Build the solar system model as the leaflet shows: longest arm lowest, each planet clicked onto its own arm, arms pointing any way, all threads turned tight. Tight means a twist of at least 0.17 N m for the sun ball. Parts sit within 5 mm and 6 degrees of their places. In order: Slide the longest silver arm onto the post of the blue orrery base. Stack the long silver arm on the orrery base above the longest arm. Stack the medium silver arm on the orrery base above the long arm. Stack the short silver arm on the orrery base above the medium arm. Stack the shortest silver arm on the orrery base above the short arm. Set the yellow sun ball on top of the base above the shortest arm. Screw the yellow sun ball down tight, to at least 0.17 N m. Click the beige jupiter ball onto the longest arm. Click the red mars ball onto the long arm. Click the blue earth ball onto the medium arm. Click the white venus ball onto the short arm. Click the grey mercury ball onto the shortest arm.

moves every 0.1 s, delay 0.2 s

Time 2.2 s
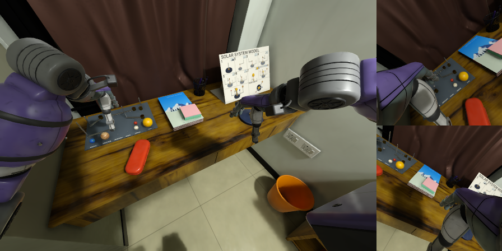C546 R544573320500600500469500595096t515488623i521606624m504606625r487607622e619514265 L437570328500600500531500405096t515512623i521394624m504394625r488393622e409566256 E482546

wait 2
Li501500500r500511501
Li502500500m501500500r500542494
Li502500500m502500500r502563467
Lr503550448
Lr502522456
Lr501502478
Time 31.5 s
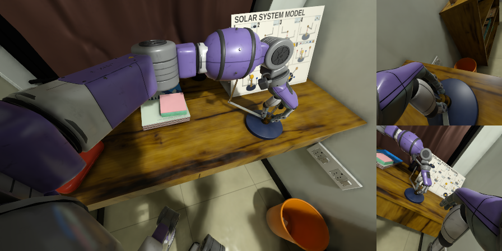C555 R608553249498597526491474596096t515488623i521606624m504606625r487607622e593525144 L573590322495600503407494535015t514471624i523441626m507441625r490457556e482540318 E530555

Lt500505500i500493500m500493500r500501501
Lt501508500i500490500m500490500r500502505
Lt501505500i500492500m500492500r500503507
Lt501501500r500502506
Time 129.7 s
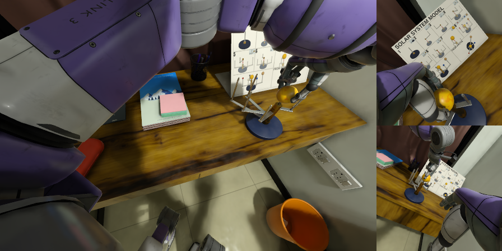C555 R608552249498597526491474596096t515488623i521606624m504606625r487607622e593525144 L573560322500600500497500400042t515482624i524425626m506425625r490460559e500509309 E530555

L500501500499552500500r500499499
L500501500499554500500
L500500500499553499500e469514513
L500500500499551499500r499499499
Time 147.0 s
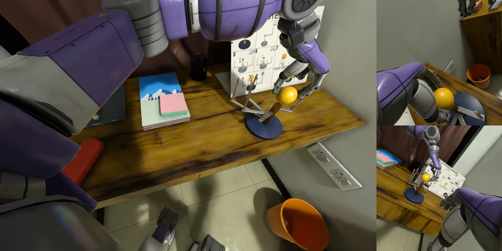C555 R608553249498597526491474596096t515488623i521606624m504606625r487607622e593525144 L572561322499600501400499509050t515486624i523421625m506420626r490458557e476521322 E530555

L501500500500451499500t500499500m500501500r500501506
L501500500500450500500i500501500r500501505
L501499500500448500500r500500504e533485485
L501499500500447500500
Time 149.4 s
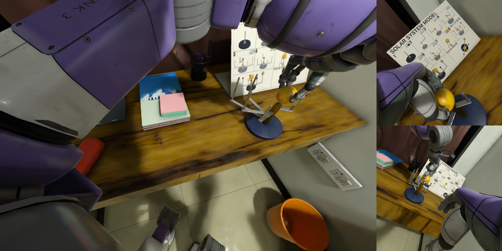C555 R608553249498597526491474596073t515503624i521590626m504592625r488592622e593525144 L573561322500600500486500401041t515482624i523426625m506426625r490458558e497508310 E530555

Rt500512500i500489500m500488500r500488500 L500501500500552500500e463510519
Rt500510500i500488500m500488500r500488500 L500501499499551500500
Rt500509500i500487500m500488500r500488500 L500501499499550500500
Rt500509500i500488500m500488500r500488500 L500501499499550500500
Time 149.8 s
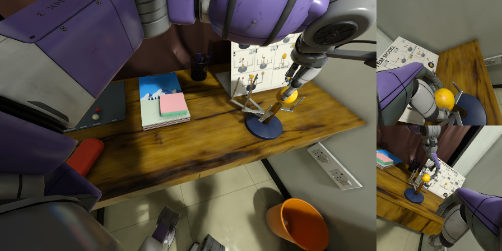C555 R608553249498597526491474596043t515518624i521576626m504576625r488576622e593525144 L572561322499600501423500436041t516481624i524425625m506426625r490457556e480510319 E530555

Rt500510500i500494500m500495500r500495500 L500501500499548500500e496518503
Rt500504500i500496500m500495500r500496500 L500501500499548500500
Rt500504500r500498500 L500501500500549500500
Rt500502499i500496499m500498499 L500501500500551500500
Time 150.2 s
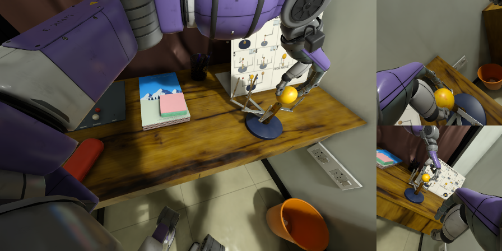C555 R608553249498597526491474596020t515529625i521564626m504564625r488564622e593525144 L572561322499600500400499500041t515481624i523425625m506426625r490457556e474517322 E530555

Rt501508498i500494498m500497499 L500501499500550500500
Rt500502500i500500499m500499500 L500500499500547500500t500486497m500507498
Ri500502501m500500501 L499500499500533500500t500494499i500503499m500503499
L499500499501514500500t501500500i500499500m500499500
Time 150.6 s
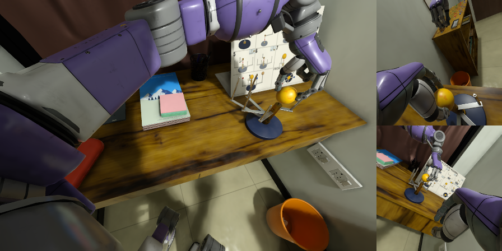C555 R608553249498597526491474596011t516534623i521558624m504561625r488562622e593525144 L572561322500600499424500565041t515481624i523425625m506426625r490457556e486524318 E530555

L500500500501489500500t501500500i500498500e485500508
L500500501501467501500t501501500i500497500m500498500
L499500500501453501500t501501500i500497500m500497500e452496522
L500500500501449500500t501502500i500497500m500497500
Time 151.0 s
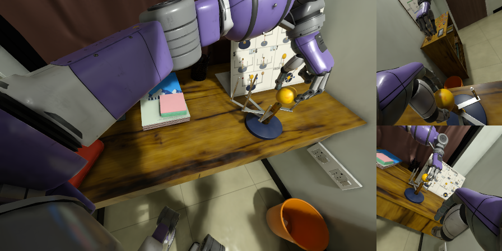C555 R608553249498597526491474596014t515532624i521561626m504562626r488562622e593525144 L573561322500600500429500570044t514484624i523424625m506425625r490457556e493524315 E530555

L500500500501449499500m500497500
L500499500500452499500m500499500r500501502e479475504
Re500501500 L500499499500452499500t500501500r500501505
L500499500500451499500r500501505
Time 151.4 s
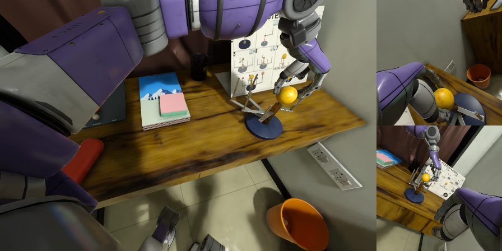C555 R608553249498597526491474596014t515532624i521561626m504562626r488562622e593525144 L572561322499600500400499507049t516485624i524421625m506421625r490457556e477520322 E530555

L500502499500450499500r500501506
L502498500500449499500r500501505e522481489
L501500500500449500500r500501504
L501499501500447500500e538488481
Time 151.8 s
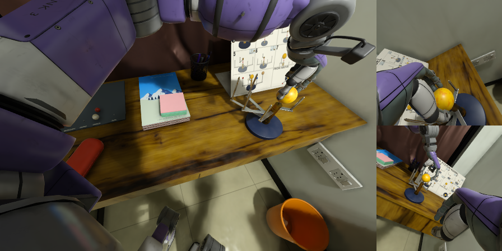C555 R608552249498597526491474596014t515532624i521561626m504562626r488562622e593525144 L572561322500600500419500442050t515486624i524421625m506421625r490459563e476511321 E530555

L500500501500447500500r500500501
L500499500500448500500
L500500499500448501500
L500501499500448501500
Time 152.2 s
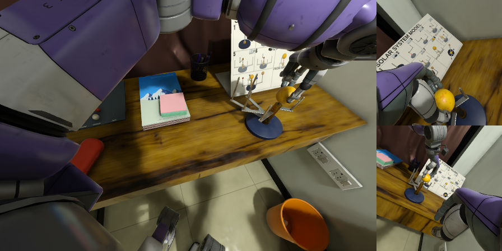C555 R608553249498597526491474596014t515532624i521561626m504562626r488562622e593525144 L572560323501600500479500402050t515486624i524421625m506421625r490460566e490506314 E530555

L500501499500455501500t500495500i500504500m500504500
L500501498500476501500i500505500m500505500
L500500499500492500500t499495500i500505500m500505500
Lt499500500i500501500m501500500
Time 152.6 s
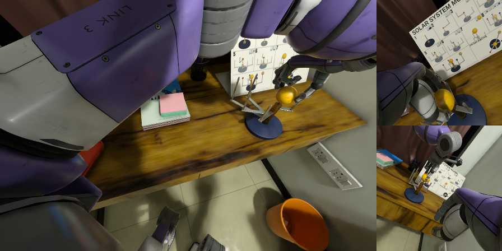C555 R608553249498597526491474596014t515532624i521561626m504562626r488562622e593525144 L572561322500600500544500410046t515484624i524423625m506423625r490460566e507510303 E530555

L500500500500508500500t500495499i500502499m500502499
L500500500500527500500t501488498i500504499m500505498r500500497
L500500500500544500500t501484497i499507499m500508498
L499500500500552500500r500500497
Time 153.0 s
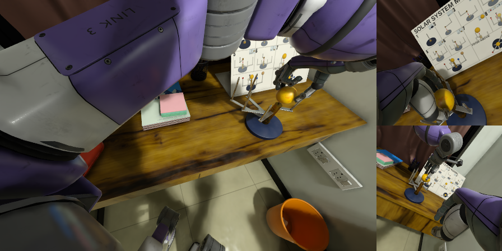C555 R608553249498597526491474596014t515532624i521561626m504562626r488562622e593525144 L573561322500600500539500408042t516482624i524425625m506424625r490460566e508510302 E530555

L499500500499551500500t500485497i499507499m500508498r500500497
L500500500499551500500e457500524
L500500500500551500500r500500497
L499500500500551500500r500499497
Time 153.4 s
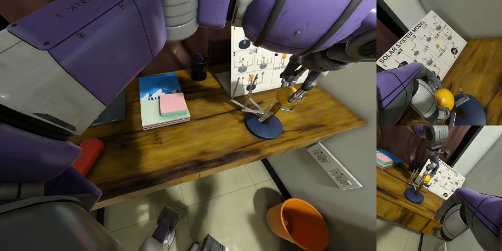C555 R608553249498597526491474596014t515532624i521561626m504562626r488562622e593525144 L573561322500600500468500405040t517481624i524426625m506425625r490460561e492509313 E530555

L499500500499552500500
L500500500499551500500e476515510
L500500500499549500500t499485497r500499498
L500500500499549500500
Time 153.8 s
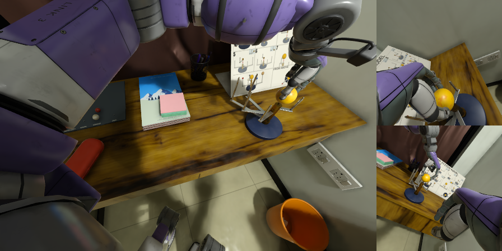C555 R608553249498597526491474596014t515532624i521561626m504562626r488562622e593525144 L572561322500600500413500451040t517481624i524426625m506425625r490459558e477513321 E530555

L500500500499549500500
L500500501500551500500
L500500501500551499500
L500500500500549499500
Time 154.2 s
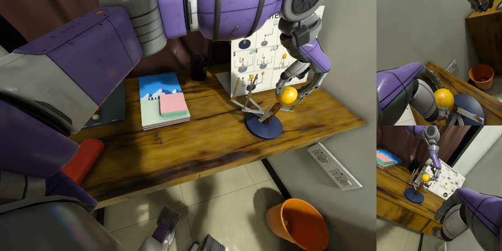C555 R608553249498597526491474596014t515532624i521561626m504562626r488562622e593525144 L572561322499600500402499520040t516481624i523426625m506425625r490458556e476520322 E530555

L500500500500545500500t499487498i500506499m500507499r500499499
L500500500501531500500t499495500i500502500m500503500r500499500
R500500500 L500500499501512500500t500501500i500499500m500499500r500501500
R495500508502501500500 L500500500501486501500r500501501e482499509
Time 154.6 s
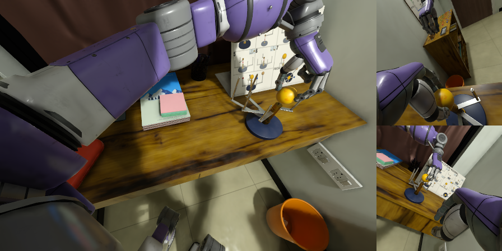C555 R608553249498597526491474596014t515532624i521561626m504562626r488562622e593525144 L572561322501600499435501576040t516481624i524426625m506425625r490457556e491524316 E530555

R490500519505502500500 L500501501501465501500t500501500i500498500m500498500
R485501531509503500500 L499500501500453501500t501501500i500497500m500497500e455495521
R480502539512504501500 L500500500500449500500i500497500m500497500
R478503542513504501500 L500500500500450499500
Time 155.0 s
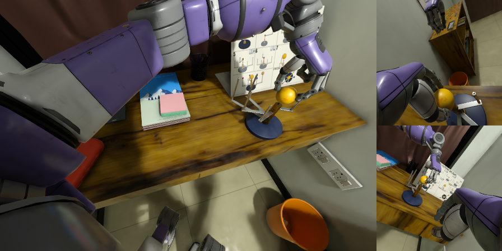C555 R605553254498595530493470595014t515532624i521561626m504562626r488562622e594524145 L572561322500600500417499555045t516484624i524424625m506423625r490458557e487524318 E530555

R477504543513504500500 L500500499500451499500t500501500r500501502
R479506540512504500500 L500499500500455499500t499501500r500501505
R480507536511503500500 L501499500500459499500r500501505
R483508532510503500500e511503516 L501500500500462499500t499501500r500501506e509481495
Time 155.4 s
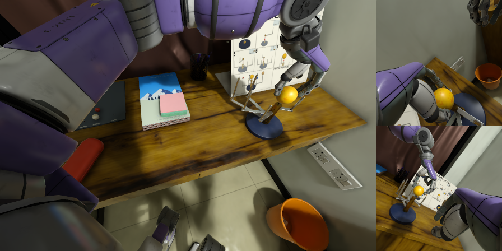C555 R596554272500589546498454589014t515532624i521561626m504562626r488562622e601523152 L572561322499600500401499488048t516485624i524421625m506421625r490459558e474518322 E530555

R484510531510503500500 L501500500500463500500
R484512531509503500500 L500499500500464500500r500500503
R484515531509503499500 L500500500500463500500
R485520531510504499500 L500500500500459500500r500500501e529490486
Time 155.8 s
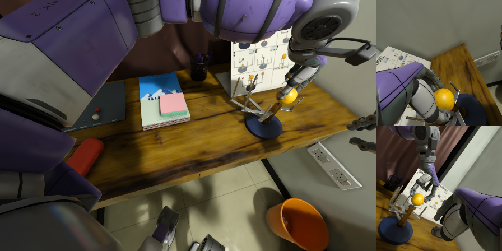C555 R589558286501581558502442581014t515532624i521561626m504562626r488562622e608525165 L573561322500600500421500439049t516485624i524421625m506421625r490460565e477510320 E530555

R484528532511504499500 L501500500500453500500
R485538528511503499500 L501500500500449500500
R489544522509503499500 L501500500500448500500
R494542519506502500500 L500500499500449500500
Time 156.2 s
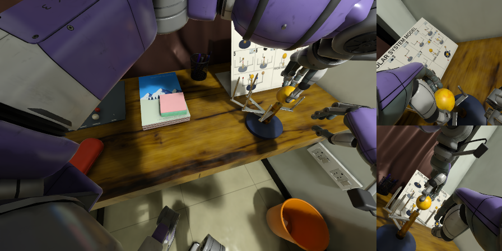C555 R582567299505573568505431573014t515532624i521561626m504562626r488562622e614530182 L572560322500600500471500404049t516486624i524421625m506421625r490460566e489507315 E530555

R497537520504501500500 L500500499500449500500t500498500i500501500m500502500
R500528519e496518523 L500501499500464500500t500495500i500505500m500505500
R502519516e497510518
R501513514e498506515 Lt499495500i500504500m500505500
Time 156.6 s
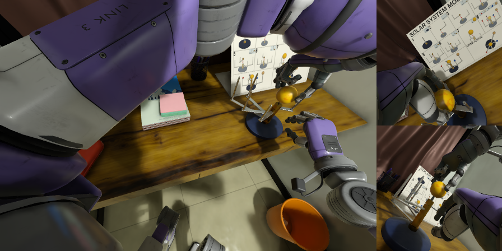C555 R580584308507567574507426567014t515532624i521561626m504562626r488562622e614544195 L573560322500600500541500409048t516485624i524422625m506422625r490460566e506510304 E530555

R501513512 Lt500498500i499500500m500501500
R501508509 Lt500492499i499503500m500503499r500500499
Lt501486497i499506499m500506498r500500497
R500500500 Lt501484497i500507499m500507498
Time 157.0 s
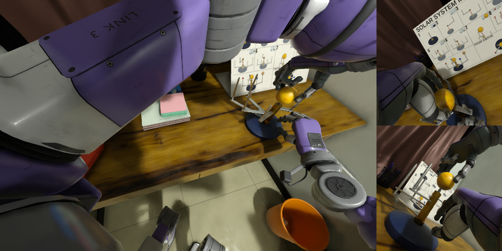C555 R580590313507567574506426567014t515532624i521561626m504562626r488562622e613548202 L573561322500600500546500411043t515483625i524425625m506425625r490460566e509511301 E530555

Lt501484497i499508499m500508498r500500497
L500500501500501500500t501483497i499509499m500509498r500500497
R500503500 L500500501500512500500t501482497i499510499
R500506500 L500500500500526500500t501481496r500500497
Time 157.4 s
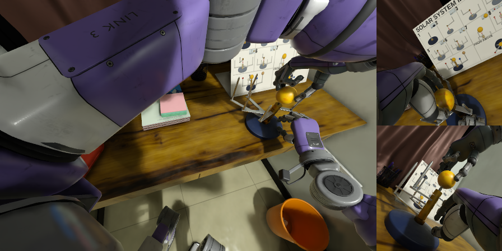C555 R580590314507567574506426567014t515532624i521561626m504562626r488562622e612549202 L573561322500600500545500411040t515481624i524426625m506426625r490460562e509511301 E530555

R499507500 L500501500500534500500i499509498
R500508500 L500501500500537500500r500499497
L500500500499536500500
Rt500498501 L500500500499534500500
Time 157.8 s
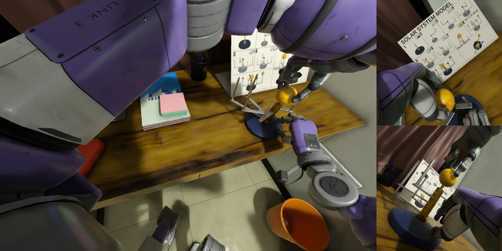C555 R580592314507567574506426567013t515533624i521561626m504562626r488562622e612550203 L573561322500600501510501401040t516481624i524426625m506426625r490460559e502510307 E530555

Rt499496501 L501501500500534500500t498481496r500499499
R500503501t499495501 L501501500500535500500e471502515
L501501500499535500500
Rt500494501 L501501499499533500500t494481496i500510498r499499499
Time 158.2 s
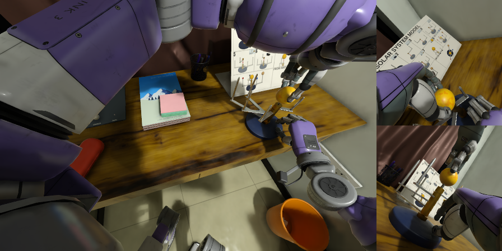C555 R581593314507567574506426567011t515535624i521561626m504562626r488562622e612550203 L572561322500600501462501408040t519481624i523425625m506426625r490458557e490510315 E530555

L501501500500524500500
Rt499493502 L499501501t492483496m501509498
Rt499492502 L499501501
Rt499491502 Lt489484496
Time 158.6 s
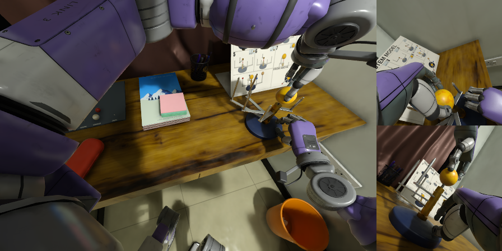C555 R580593314507567574506426567011t516535623i521561626m504562626r488562622e612550203 L573561322500600500430501429038t521479624i523427625m506426625r489457556e481512319 E530555

Lt493486497i500507499m501508498
R500500501t499490502 Lt496494499i500503500m500503499
R500497501 Lt500501500i500499500m500499500
R500495501t499490502 Lm500499500
R500494500 L499500501t499502500i500498500m500498500
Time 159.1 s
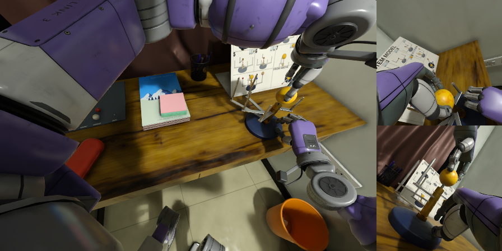C555 R580592314507567574507426567014t515533624i521561626m504562626r488562622e612550203 L573561322501600500430501429039t522480624i524426625m506426625r489457556e480512320 E530555

R501495500 L499493501t499502500i500498500m500498500e499494500
Rt500500499 L499484501t499505500i500496500m500495500r500500501e497490499
Rt501506499 L486481505t497506500i500494500m500495500r500502505e485490503
Rt501507499 L468485511t495502500i500499500m500499500r501503506e468492508
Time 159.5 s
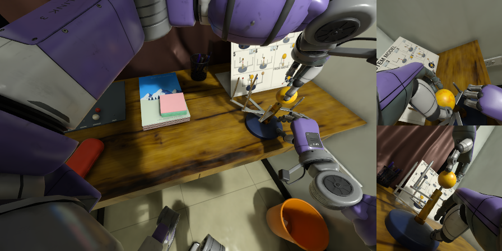C555 R581590314507567574506426567022t514525626i521561626m504562626r488562622e612549202 L572559322500600500429500429044t521482624i524424625m506423625r489457556e480511319 E530555

L453492516r501502507e452496511
R499500500 L448497517t497498500m501502500r500501505e448499509
L445500517t498499500r500500504
L445500516
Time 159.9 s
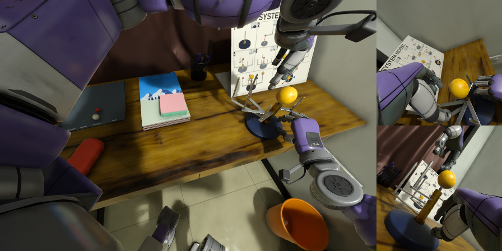C555 R581590314507567574506426567015t515531625i521561626m504562626r488562622e612549202 L558553327501600501429501429049t517486624i524421625m506421625r490460563e469508322 E530555

L444500515
L443500514e441504493
L442500512
L443500510
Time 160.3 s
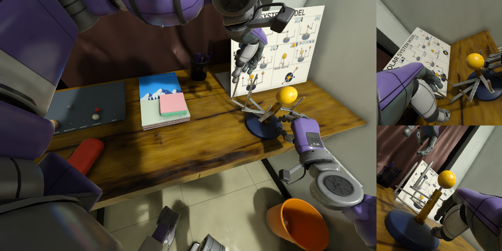C555 R580590314507567574506426567015t515532625i521561626m504562626r488562622e612549202 L535553333501600500429501429048t515485624i524422625m507421625r490460566e445510323 E530555

L443500509
R500500500 L443500509
L442500508e448509471
L443501506e452509468
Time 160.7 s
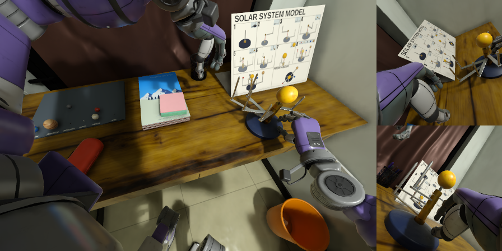C555 R580590314507567574506426567015t515532625i521561626m504562626r488562622e612549202 L511553337501600501429501429048t515485624i524422625m507421625r490460566e421513317 E530555

L443500504
L443501503
L443500501
L441500500
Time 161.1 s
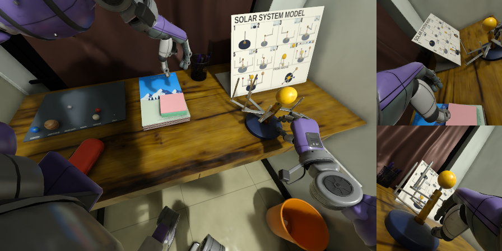C555 R580591314507567574506426567015t515532625i521561626m504562626r488562622e612549202 L487554339501600500429501429048t515485624i524422625m507421625r490460566e400519303 E530555

L441499499
L442500498e475514457
L442500496e480515457
L442500495e485516459
